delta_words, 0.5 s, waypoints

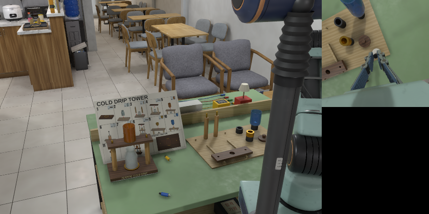R 572 698 1247, -5 97 24, 97 0 22, 15. Base. Camera 805, -1 41 91, 100 2 0

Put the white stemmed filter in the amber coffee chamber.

R left 40 up 74 near 10 tipaway 0 close 7 B500500500
